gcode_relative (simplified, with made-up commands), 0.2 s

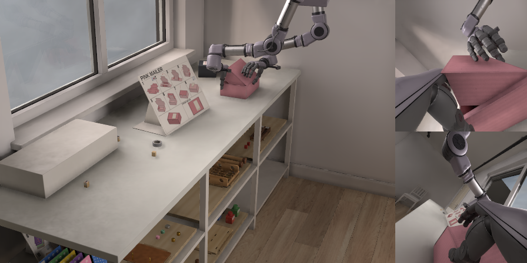R 281 43 873, 25 67 -70, 27 65 72, 57, tips 15 11 124, 24 82 126, 5 83 125, -14 83 122, -36 83 109. L 425 75 856, -1 -34 -94, 4 94 -34, 96, tips 15 12 123, 25 -98 126, 5 -107 125, -16 -106 122, -40 -102 103. Base. Camera -259 2799 1793, 27 -87 -41, -95 -30 1

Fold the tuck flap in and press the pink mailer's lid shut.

T1 G91 G1 X0.6 Y-0.6 Z-0.3 A0.5 B3.4 C-0.3 S54.9
T2 G91 G1 X3.2 Y-1.9 Z-1.2 A-0.8 B1.4 C-0.2 S96.0
T2 M100 (index) -0.2 2.9 0.9
